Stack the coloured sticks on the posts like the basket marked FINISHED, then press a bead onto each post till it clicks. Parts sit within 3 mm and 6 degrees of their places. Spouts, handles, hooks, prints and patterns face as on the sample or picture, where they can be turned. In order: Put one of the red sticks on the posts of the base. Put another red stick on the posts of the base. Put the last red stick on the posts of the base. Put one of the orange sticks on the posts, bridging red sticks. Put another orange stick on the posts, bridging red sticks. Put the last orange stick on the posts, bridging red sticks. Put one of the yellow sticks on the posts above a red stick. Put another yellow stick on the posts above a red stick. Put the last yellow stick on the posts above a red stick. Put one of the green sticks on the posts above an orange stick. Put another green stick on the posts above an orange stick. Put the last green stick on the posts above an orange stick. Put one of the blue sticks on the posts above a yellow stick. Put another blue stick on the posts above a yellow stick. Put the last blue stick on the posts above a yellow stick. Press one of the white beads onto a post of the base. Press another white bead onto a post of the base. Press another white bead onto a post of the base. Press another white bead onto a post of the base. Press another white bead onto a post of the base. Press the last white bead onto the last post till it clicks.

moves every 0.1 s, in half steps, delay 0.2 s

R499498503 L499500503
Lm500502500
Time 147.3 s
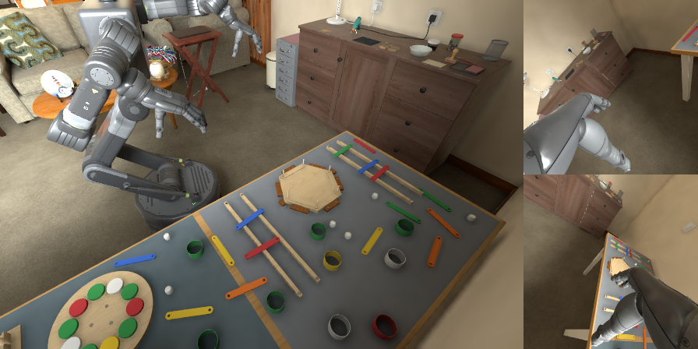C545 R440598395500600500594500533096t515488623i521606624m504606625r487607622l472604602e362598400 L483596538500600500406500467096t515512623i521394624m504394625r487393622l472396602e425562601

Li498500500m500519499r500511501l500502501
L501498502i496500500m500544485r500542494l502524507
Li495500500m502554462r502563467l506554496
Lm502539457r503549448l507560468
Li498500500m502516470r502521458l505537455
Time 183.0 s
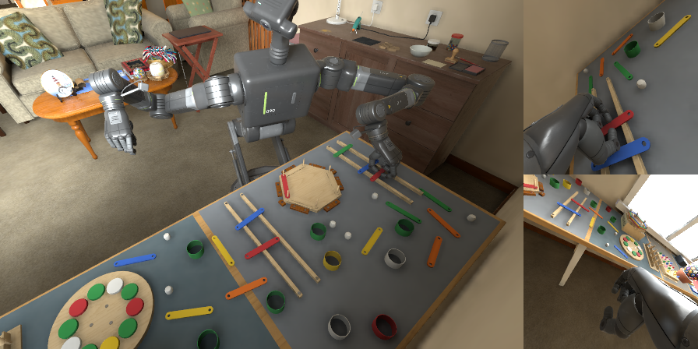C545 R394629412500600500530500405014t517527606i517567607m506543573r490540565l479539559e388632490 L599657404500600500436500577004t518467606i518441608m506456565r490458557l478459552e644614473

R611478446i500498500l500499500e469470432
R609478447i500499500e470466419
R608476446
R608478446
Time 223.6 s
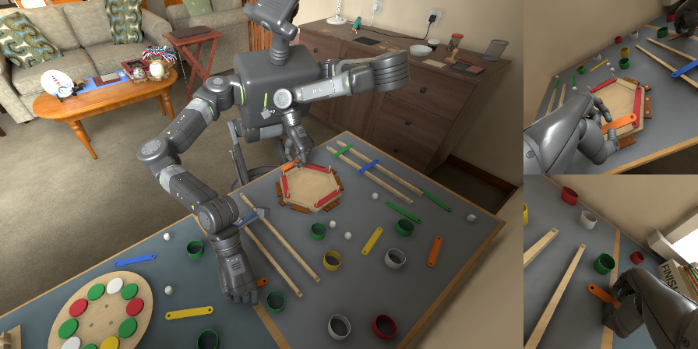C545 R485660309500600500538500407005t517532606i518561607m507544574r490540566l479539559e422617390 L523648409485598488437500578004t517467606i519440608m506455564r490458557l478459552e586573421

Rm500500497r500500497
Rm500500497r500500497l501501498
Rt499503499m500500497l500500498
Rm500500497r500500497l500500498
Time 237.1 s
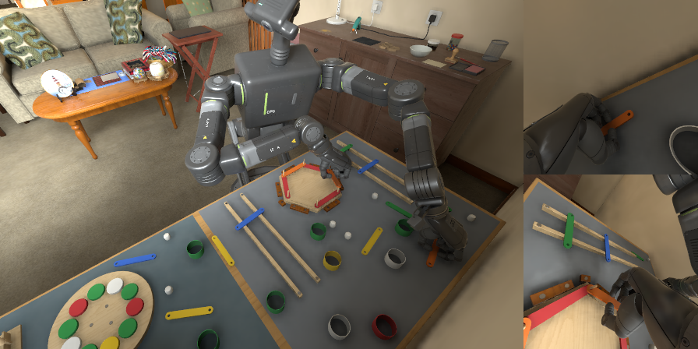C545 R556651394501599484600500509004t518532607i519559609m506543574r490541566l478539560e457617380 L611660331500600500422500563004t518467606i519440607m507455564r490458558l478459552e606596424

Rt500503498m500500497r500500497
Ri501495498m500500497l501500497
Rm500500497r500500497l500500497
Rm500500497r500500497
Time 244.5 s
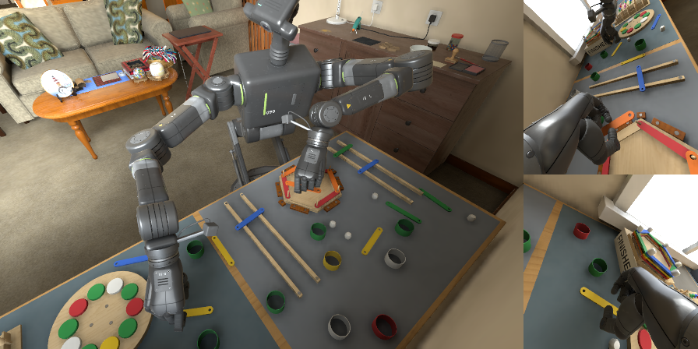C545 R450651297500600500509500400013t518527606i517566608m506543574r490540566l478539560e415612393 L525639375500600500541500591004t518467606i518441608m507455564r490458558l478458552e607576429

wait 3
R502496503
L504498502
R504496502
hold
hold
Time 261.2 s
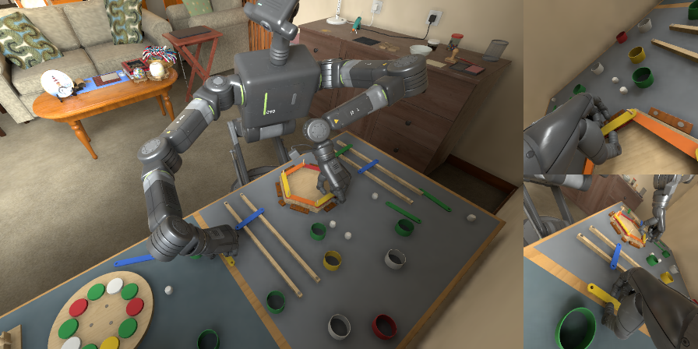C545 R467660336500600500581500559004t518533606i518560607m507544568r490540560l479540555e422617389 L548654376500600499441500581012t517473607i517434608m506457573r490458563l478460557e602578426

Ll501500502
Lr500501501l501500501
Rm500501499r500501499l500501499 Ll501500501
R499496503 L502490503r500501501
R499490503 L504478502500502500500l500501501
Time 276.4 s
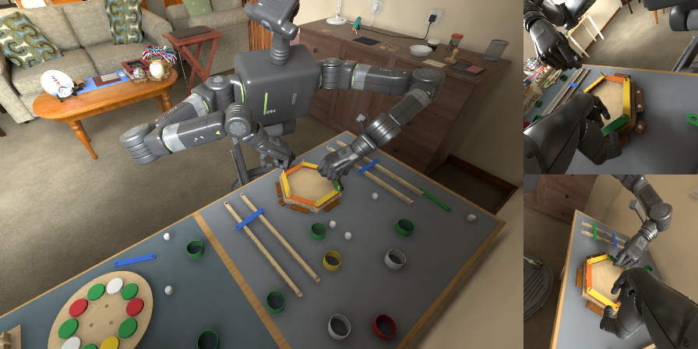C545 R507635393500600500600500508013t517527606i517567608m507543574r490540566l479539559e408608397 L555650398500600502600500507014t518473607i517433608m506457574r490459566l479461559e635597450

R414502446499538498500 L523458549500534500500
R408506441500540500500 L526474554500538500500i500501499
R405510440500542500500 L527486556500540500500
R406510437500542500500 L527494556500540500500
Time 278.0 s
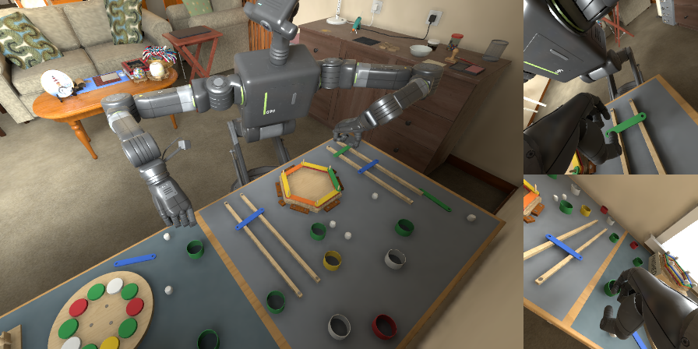C545 R438644349501600500558499418013t517527606i517567608m507543574r490540566l479539559e382603434 L574647435500600500565500424013t518473607i517433608m506457574r490459566l479461559e643600466

R409516442498540501500
R418516449498536501500
R431516457498530501500 L501500502
R453512469498522501500
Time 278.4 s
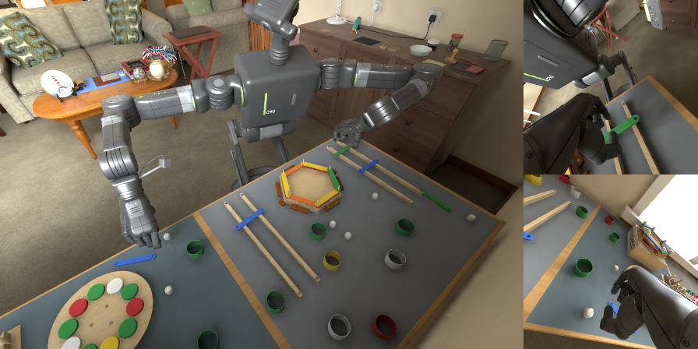C545 R420647337501600500534500406013t517527606i517567608m507543574r490540566l479539559e383604432 L575649437500600500562500421013t518473607i517433608m506457574r490459566l479461559e643600467

R472508483498514501500
R487504492
hold
hold
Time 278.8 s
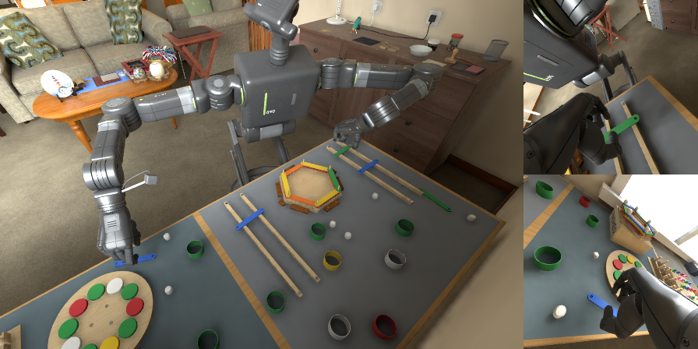C545 R411650331500600500520500402013t517527606i517567608m507543574r490540566l479539559e384605430 L575649437500600500562500422013t518473607i517433608m506457574r490459566l479461559e643600467

hold
R502498503500502500500
hold
hold
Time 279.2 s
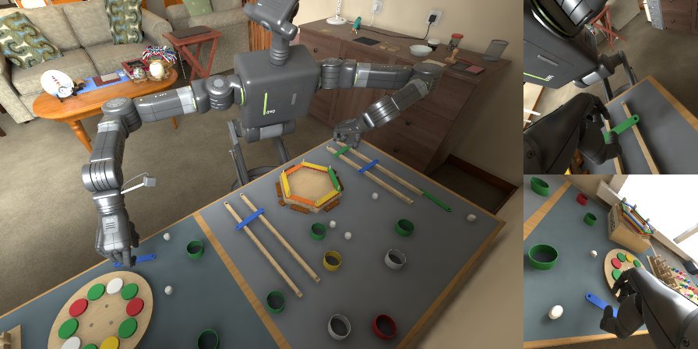C545 R411651331500600500520500402013t517527606i517567608m507543574r490540566l479539559e384605430 L575649437500600500562500422013t518473607i517433608m506457574r490459566l479461559e643600467

R501496502
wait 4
R501494502
hold
hold
hold
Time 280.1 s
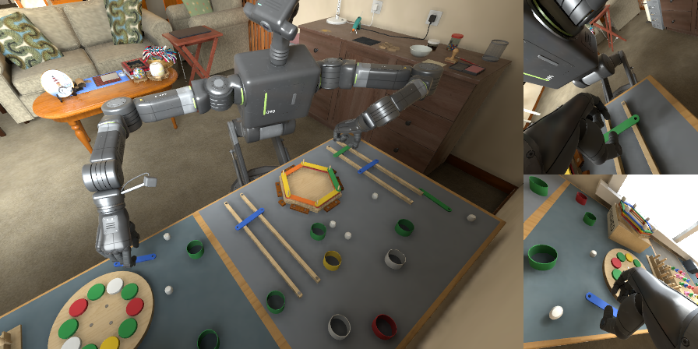C545 R411650331500600500520500402013t517527606i517567608m507543574r490540566l479539559e384605430 L575649437500600500562500422013t518473607i517433608m506457574r490459566l479461559e643600467

L501510502
L501524502500502500500
L501532504
L501530502
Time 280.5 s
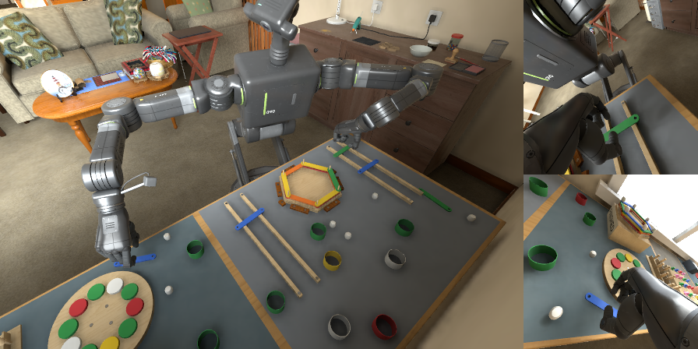C545 R411650331500600500520500402013t517527606i517567608m507543574r490540566l479539559e384605430 L575651437501600500562500421013t518473607i517433608m506457574r490459566l479461559e643601466

L499524503
L501520502
hold
L501504502
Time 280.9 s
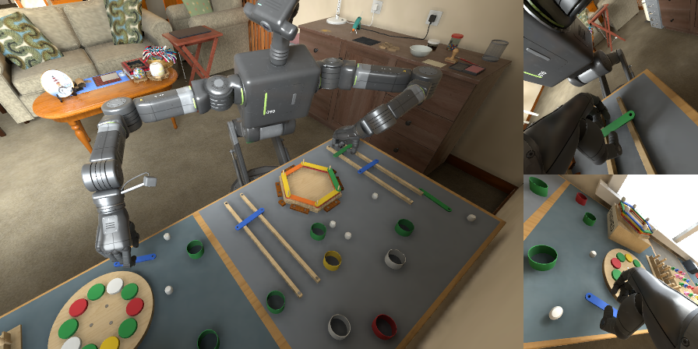C545 R411650331500600500520500402013t517527606i517567608m507543574r490540566l479539559e384605430 L575656437501600500561500421013t518473607i517433608m506457574r490459566l479461559e643604466

hold
hold
Lt500495500i501505500
hold
Li501505500
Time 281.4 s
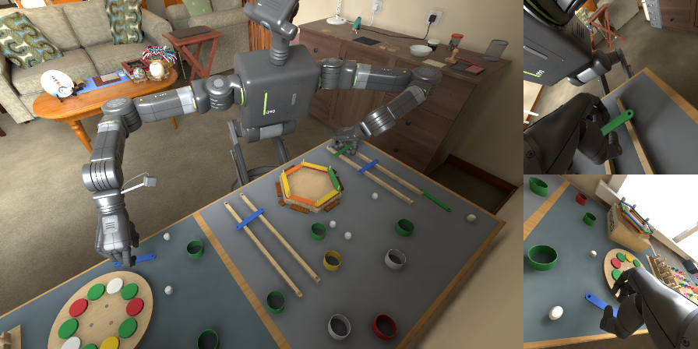C545 R411650331500600500520500402013t517527606i517567608m507543574r490540566l479539559e384605430 L575657437501600500561500421012t518472607i518435608m506457574r490459566l479461559e643604466

Lt500498500i500505500
Lt500498500i500505500
Lt500498500i501505500
Lt500500499i500501499
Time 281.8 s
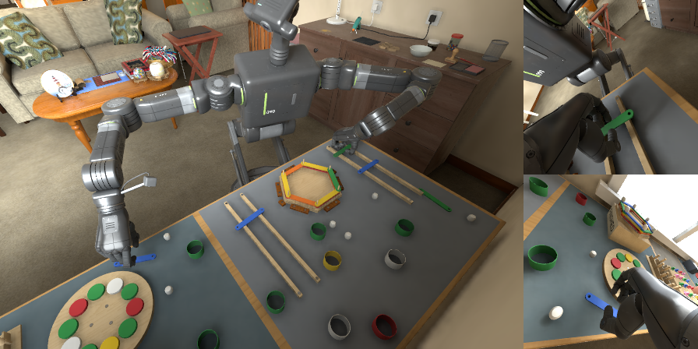C545 R411650331500600500520500402013t517527606i517567608m507543574r490540566l479539559e384605430 L575657437501600500561500421004t518468607i518441608m506457574r490459566l479461559e643604466

Lt500498498i500502498m500500497r500500497l500500498
Ll501500497
Lt500496498i501504498m500500497r500500497
Li501505498m500500497r500500497l501499498
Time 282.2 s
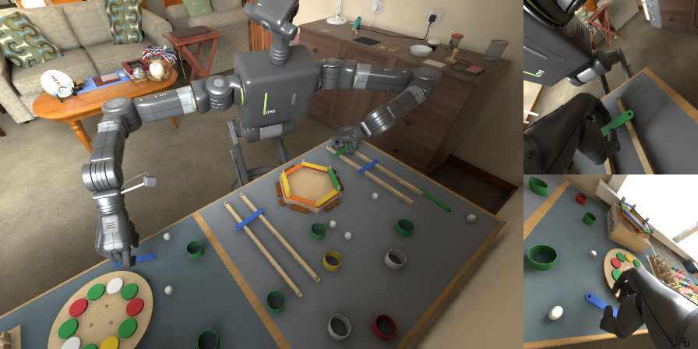C545 R411650331500600500520500402013t517527606i517567608m507543574r490540566l479539559e384605430 L575657437501600500561500421004t518468606i518441608m506457571r490459563l479461557e643604466

Lm500500497l500500498
Lm500500497r500500497l500500498
L502498503
L502492503t500497499m500500497r500499498l500499498
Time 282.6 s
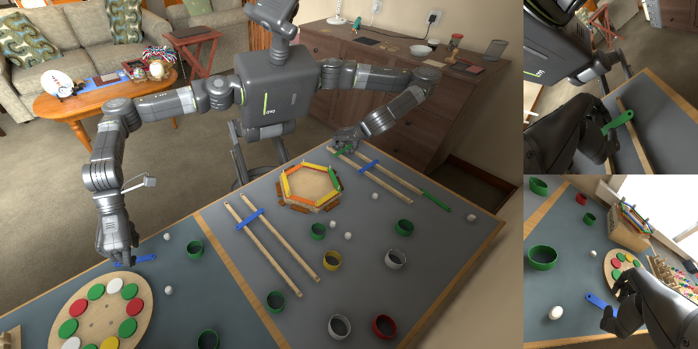C545 R411650331500600500520500402013t517527606i517567608m507543574r490540566l479539559e384605430 L575657437501600500561500421004t518467606i518440608m506457568r490459560l479460555e643604466

L501486502
L498480501
L493476497t500497498m500499499r499499499l500499499
L476470489
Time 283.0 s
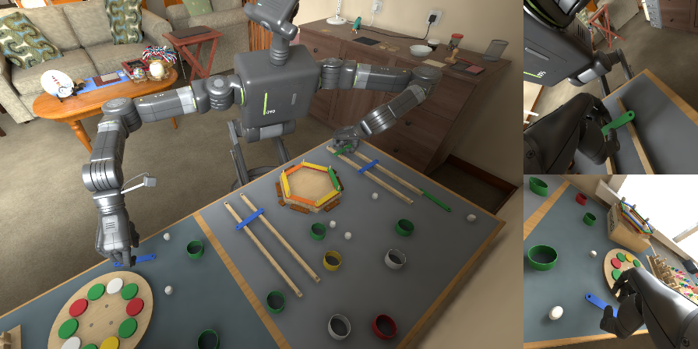C545 R411650331500600500520500402013t517527606i517567608m507543574r490540566l479539559e384605430 L575655437501600500561500421004t518468607i518441608m506457565r490459558l479459553e643603466

L456466477e477480448
L429462465501502502500e464476423
L414460456501504502500e447474405
L403462451e434476400
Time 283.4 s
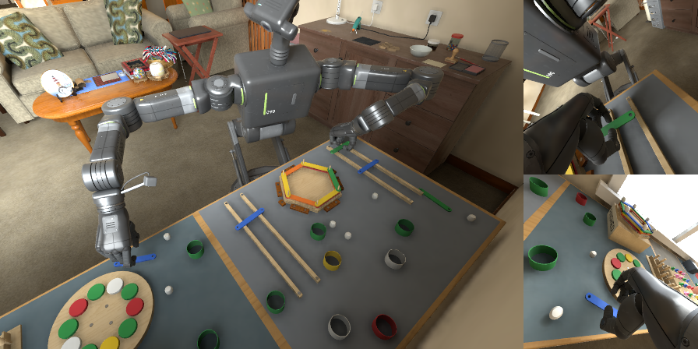C545 R411650331500600500520500402013t517527606i517567608m507543574r490540566l479539559e384605430 L565648432500600501561500421004t518468607i518441608m506456564r490458558l478459552e639600457

L399464449498504501500e425476401
R502496503 L398466450e418478408
L398468450498504501500e412480414
L398470450e408482422
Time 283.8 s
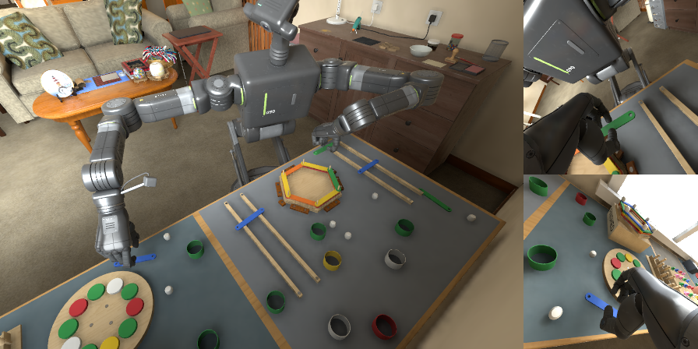C545 R411650331500600500520500402013t517527606i517567608m507543574r490540566l479539559e384605430 L548642423500600500559500419004t518468607i518441608m506456564r490458558l478459552e625595439

L402474450498504501500e406484430
L414482456e412490443
L432490466e430496460
L462502482
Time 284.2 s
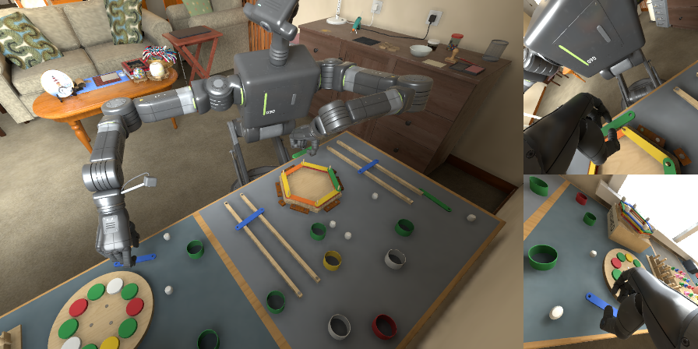C545 R411650331500600500520500402013t517527606i517567608m507543574r490540566l479539559e384605430 L529637413500600500557500418004t518468607i518441608m506456564r490458558l478459552e608592425

L487510494
L500510500500500500500
L501504502
hold
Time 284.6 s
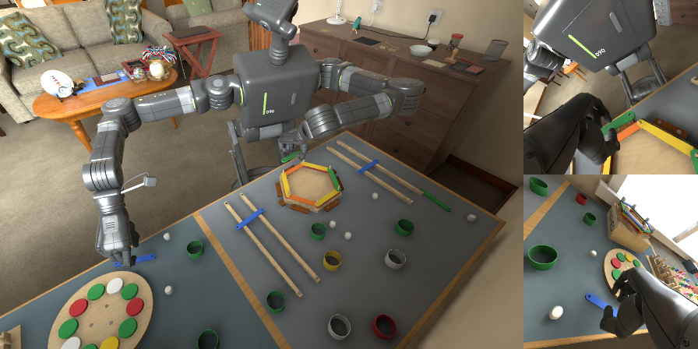C545 R411650331500600500520500402013t517527606i517567608m507543574r490540566l479539559e384605430 L524639410500600500557500418004t518468607i518441608m506456564r490458558l478459552e603593422

hold
hold
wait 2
L501510502
L501522502501498497500
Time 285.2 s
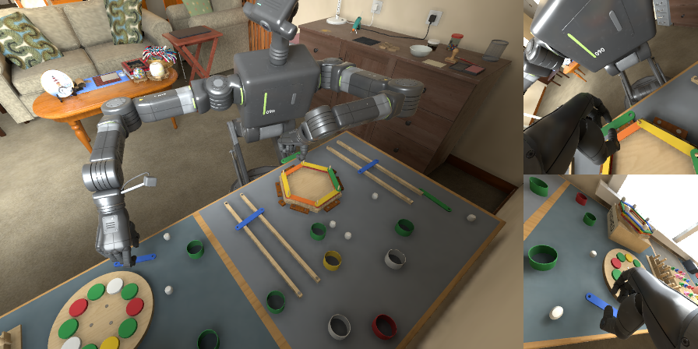C545 R411650331500600500520500402013t517527606i517567608m507543574r490540566l479539559e384605430 L523639410500600500557500418004t518468607i518441608m506456564r490458558l478459552e603593422

L501532502502496496500
L501534502502496496500
L503530501e498510497
L503524501
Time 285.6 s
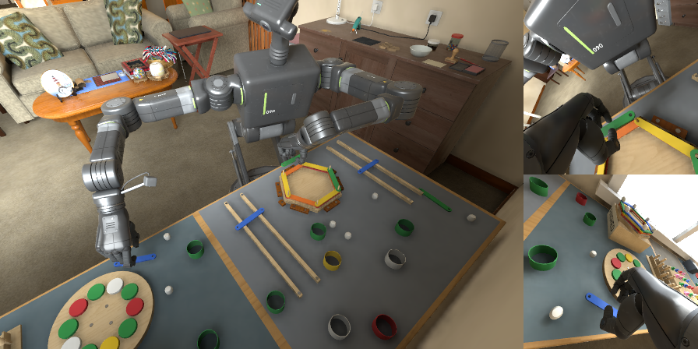C545 R411650331500600500520500402013t517527606i517567608m507543574r490540566l479539559e384605430 L523645410502600502559500419004t518468607i518441608m506456564r490458558l478459552e602596422

L501516502
L499512503
L501506504
hold
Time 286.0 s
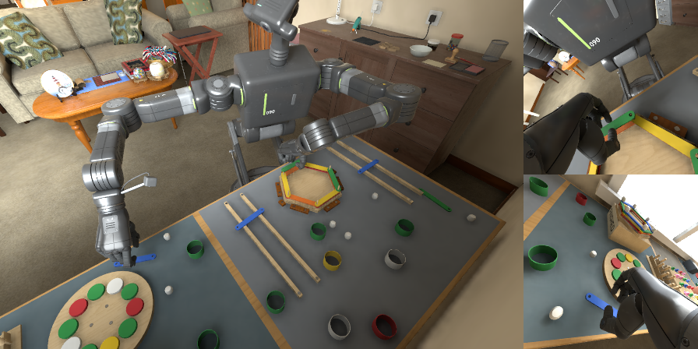C545 R411650331500600500520500402013t517527606i517567608m507543574r490540566l479539559e384605430 L523649410503600502559500419004t518468607i518441608m506456564r490458558l478459552e602597421

hold
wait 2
L501506502498500501500
L501514502497500502500
L501518502498500504500
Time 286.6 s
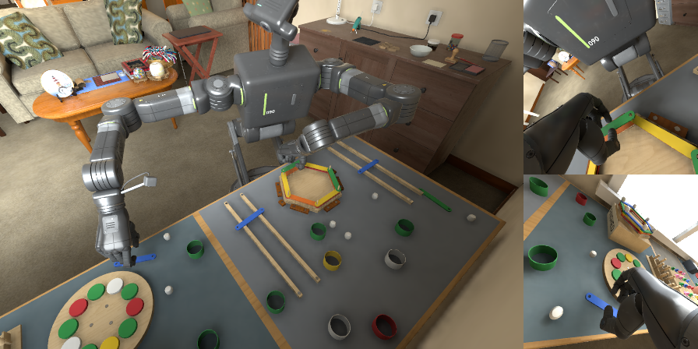C545 R411650331500600500520500402013t517527606i517567608m507543574r490540566l479539559e384605430 L524649410502600502559500419004t518468607i518441608m506456564r490458558l478459552e602598421

L501514502498500504500i500504498
Lt500499500i500501500
Lt500501500i500499500
L502498503t500502500
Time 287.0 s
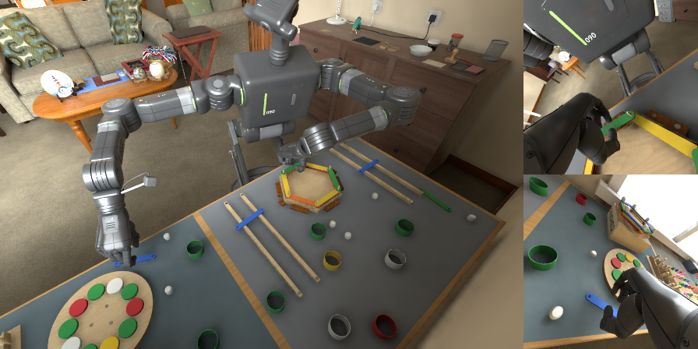C545 R411650331500600500520500402013t517527606i517567608m507543574r490540566l479539559e384605430 L523652410500600500559500419004t518468607i518441608m506456564r490458558l478459552e603600422

Lt500503500i500497500
Lt500506501i499493500m500501504r500500502l501502502
Lt499503500m500500506r500500504l500501503
Lm500501507r500501504l500500504
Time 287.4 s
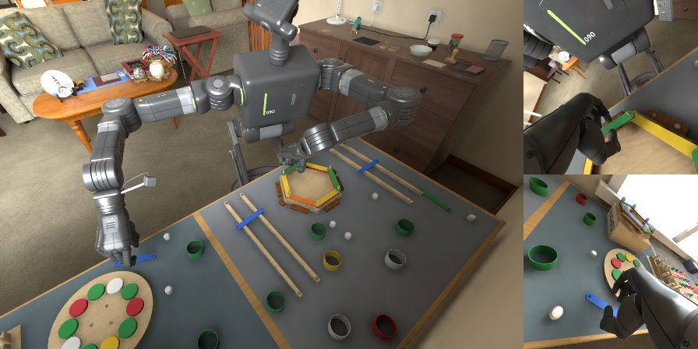C545 R411650331500600500520500402013t517527606i517567608m507543574r490540566l479539559e384605430 L524652410500600500559500419010t518471607i518437608m506456565r490458558l478459553e604600422

Lt500500499m500500505l500500503
Lm500500504r500500502l500500503
Lr500500502
L501498502r500500502
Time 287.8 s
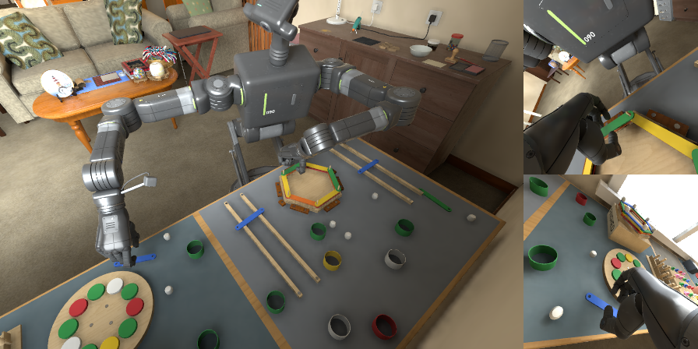C545 R411650331500600500520500402013t517527606i517567608m507543574r490540566l479539559e384605430 L524652410500600500559500419013t517473606i517433608m506457573r490459563l478460557e604600422

Lr500500502
Ll501501501
L506492501500498500500r500501501
L513482498500494500500r500501501
L533474492500488500500l501501501
L557472484500478500500e549482530
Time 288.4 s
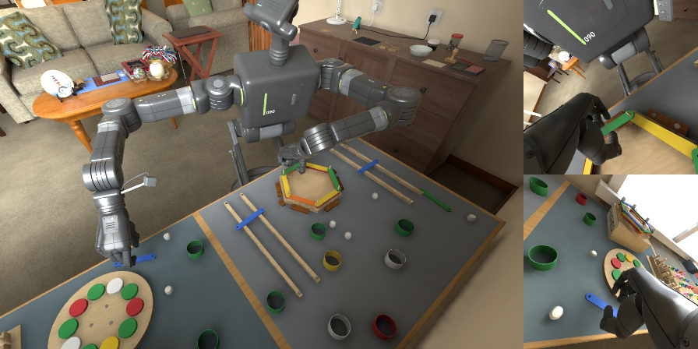C545 R411650331500600500520500402013t517527606i517567608m507543574r490540566l479539559e384605430 L524652410500600500559500419013t517473606i517433608m506457574r490459565l478461559e604600422

L580474476500470500500e565482544
L597480472500462500500e574488554
L606486468500460500500e576498560
L608490467500460500500e570500562
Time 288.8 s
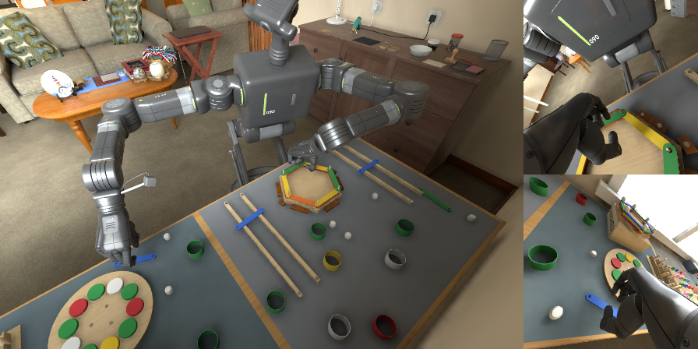C545 R411650331500600500520500402013t517527606i517567608m507543574r490540566l479539559e384605430 L535647406500600500571500429013t517473606i517433608m506457574r490460566l479461560e616597430

L608492467500460500500e564502564
L606494468500458500500e555500562
L606496468500458500500
L608498467499458498500
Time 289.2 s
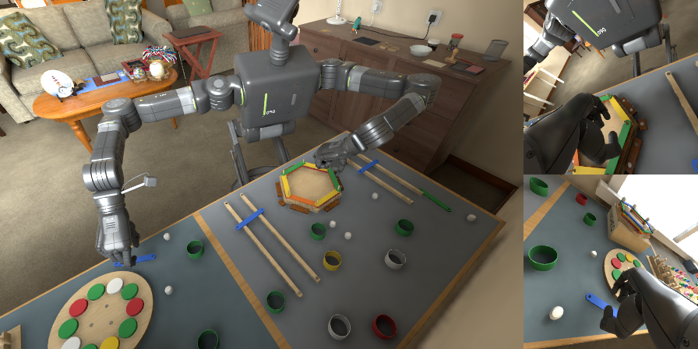C545 R411650331500600500520500402013t517527606i517567608m507543574r490540566l479539559e384605430 L558645399500600500589500454013t517473606i517433608m506457574r490460566l479461560e629597442

L608500467499460498500
L608500467499460498500e529504543
L608500467500460500500e524502539
L608500467500458500500e520500537
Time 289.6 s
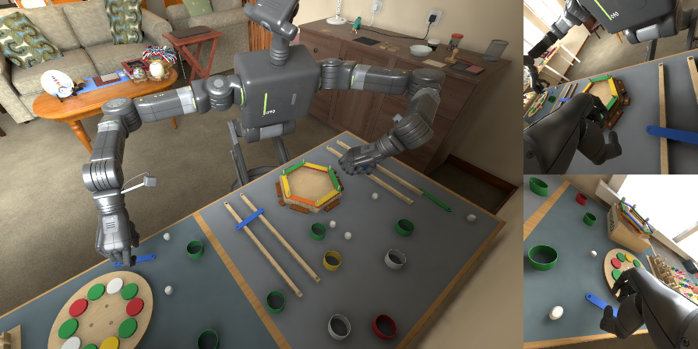C545 R411650331500600500520500402013t517527606i517567608m507543574r490540566l479539559e384605430 L576645393500600500597500477013t517473606i517433608m506457574r490460566l479461560e636598452

L606504468500458500500e517502532
L606506468499460498500e512504526
L608506467499460498500e509506518
L608504467497458499500e508506512
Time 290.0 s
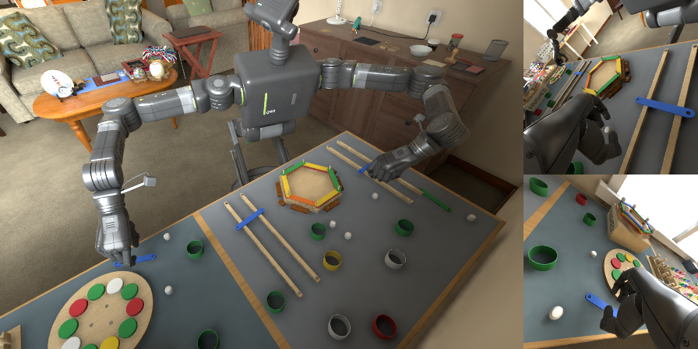C545 R411650331500600500520500402013t517527606i517567608m507543574r490540566l479539559e384605430 L599646386500600500600500508013t517473606i517433608m506457574r490460566l479461560e640599459

L606508468498458501500e504504507
L606508468498460501500
L597510472499464498500
L578510477499470498500
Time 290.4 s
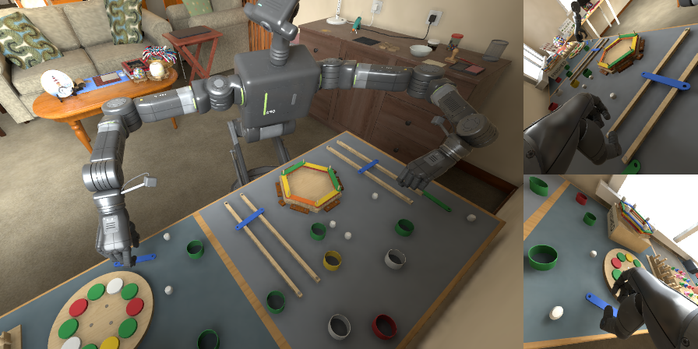C545 R411650331500600500520500402013t517527606i517567608m507543574r490540566l479539559e384605430 L617648380499600500595501531013t517473606i517433608m506457574r490460566l479461560e641599461

L557510484499478498500
L534508490499486498500
L518504495
L506500498500498500500
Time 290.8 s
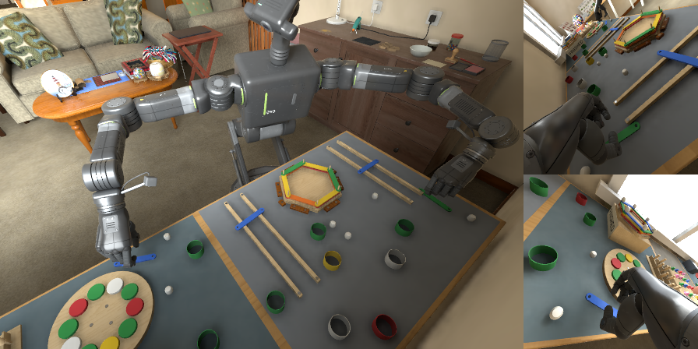C545 R411650331500600500520500402013t517527606i517567608m507543574r490540566l479539559e384605430 L632650375500600500587501549013t517473606i517433608m506457574r490460566l479461560e640601460

hold
hold
hold
hold
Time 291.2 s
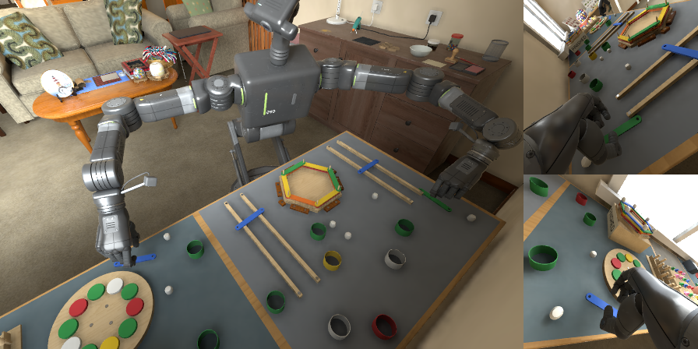C545 R411650331500600500520500402013t517527606i517567608m507543574r490540566l479539559e384605430 L633651375500600500587501550013t517473606i517433608m506457574r490460566l479461560e640601459

L501514504
L501530504499498498500
L501540504
L501536504
L501528504
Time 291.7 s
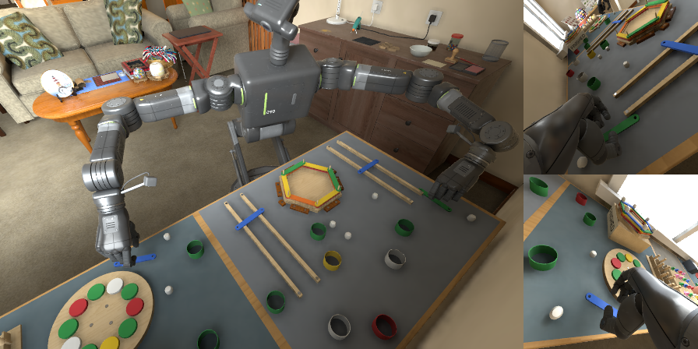C545 R411650331500600500520500402013t517527606i517567608m507543574r490540566l479539559e384605430 L633655375500600499586500551013t517473606i517433608m506457574r490460566l479461560e640603460

L499522503
L501510502500500500500e498498494
hold
hold
